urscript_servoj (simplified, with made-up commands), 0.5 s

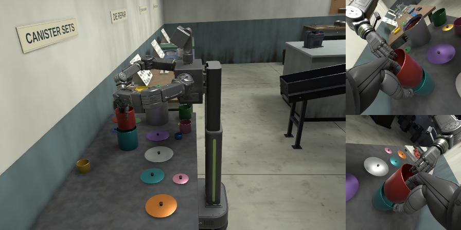R joints 96 23 -102 89 124 -54 -52, 475 37 258, 0 0 -100, -27 96 0, 40, tips 12 13 105, 17 67 105, 4 65 105, -10 65 102, -24 68 92. L joints 108 67 -115 118 113 -47 -36, 434 186 257, 0 0 -100, -25 97 0, 40, tips 13 -13 104, 17 -67 105, 3 -65 105, -11 -65 102, -24 -67 92. Torso joints 776. Base. Camera 6 1602 908, 9 -91 -41, -100 -8 -5
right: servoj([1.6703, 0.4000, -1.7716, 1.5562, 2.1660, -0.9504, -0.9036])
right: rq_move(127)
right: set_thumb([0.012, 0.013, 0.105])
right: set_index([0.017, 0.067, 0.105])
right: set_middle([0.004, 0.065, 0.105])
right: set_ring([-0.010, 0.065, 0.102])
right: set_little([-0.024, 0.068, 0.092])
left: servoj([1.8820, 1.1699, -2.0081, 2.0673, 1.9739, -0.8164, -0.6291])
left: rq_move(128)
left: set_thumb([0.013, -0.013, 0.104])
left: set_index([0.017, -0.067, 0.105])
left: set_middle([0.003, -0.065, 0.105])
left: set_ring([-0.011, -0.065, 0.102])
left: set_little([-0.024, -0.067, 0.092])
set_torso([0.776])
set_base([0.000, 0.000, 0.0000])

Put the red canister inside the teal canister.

right: servoj([1.6412, 0.4025, -1.7757, 1.5278, 2.1548, -0.9426, -0.9255])
right: rq_move(173)
right: set_thumb([0.012, 0.013, 0.104])
right: set_index([0.018, 0.050, 0.103])
right: set_middle([0.004, 0.063, 0.104])
right: set_ring([-0.010, 0.063, 0.101])
right: set_little([-0.025, 0.057, 0.092])
left: servoj([1.8503, 1.1684, -2.0168, 2.0402, 1.9654, -0.7976, -0.6542])
left: rq_move(175)
left: set_index([0.017, -0.050, 0.102])
left: set_middle([0.004, -0.063, 0.104])
left: set_ring([-0.011, -0.063, 0.102])
left: set_little([-0.025, -0.057, 0.092])
set_base([0.000, 0.000, 0.0002])
